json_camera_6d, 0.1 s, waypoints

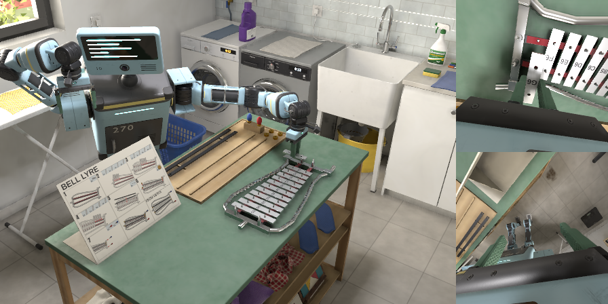R -561 -167 1754, 0 86 51, -93 18 -31, 110. L 293 3 2053, -2 86 51, -59 40 -70, 24. Base. Camera 1145, 0 -86 -51
{"right": {"position": [-0.561, -0.167, 1.754], "rotation": [0.361, 0.480, -0.799, -0.933, 0.183, -0.311], "gripper": 0.110}, "left": {"position": [0.293, 0.003, 2.053], "rotation": [0.805, 0.315, -0.503, -0.593, 0.404, -0.697], "gripper": 0.024}, "base": [0.000, 0.000, 0.000]}

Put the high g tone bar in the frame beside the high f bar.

{"right": {"position": [-0.561, -0.168, 1.755], "rotation": [0.361, 0.480, -0.800, -0.933, 0.184, -0.310], "gripper": 0.110}, "left": {"position": [0.329, 0.029, 2.042], "rotation": [0.799, 0.311, -0.515, -0.601, 0.408, -0.687], "gripper": 0.000}, "base": [0.000, 0.000, 0.000]}
